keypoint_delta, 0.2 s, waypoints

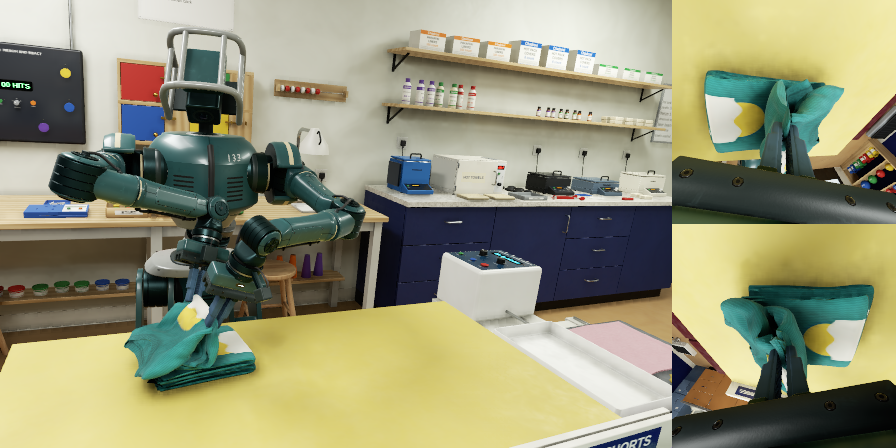R -283 438 1014, -6 86 -51, 79 35 50, 8. L -210 437 902, -42 91 6, -80 -34 -49, 7. Base. Camera 1368, 2 23 97, 100 -8 0

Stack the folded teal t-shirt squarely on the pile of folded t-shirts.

R505506504502499500495497495 L506506504502499499495497494 B500500500
